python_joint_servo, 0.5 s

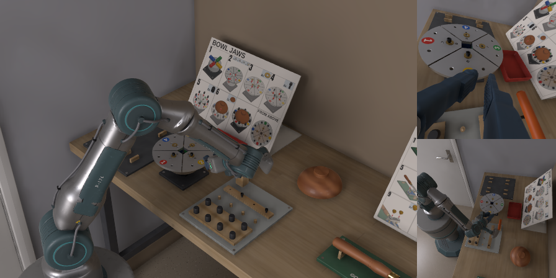R joints 66 26 110 63 68 47, 421 -364 110, 74 38 -56, 47 -88 3, 17. Torso joints 75. Base. Camera -977 -443 1202, 81 6 -59, 6 -100 -1
arm.servo_j([1.145, 0.447, 1.924, 1.105, 1.188, 0.813])
arm.gripper.move(0.017)
torso.move(0.075)
base.move(0.000, 0.000, 0.000)

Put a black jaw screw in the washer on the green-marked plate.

arm.servo_j([1.270, 0.628, 1.741, 0.999, 1.247, 0.796])
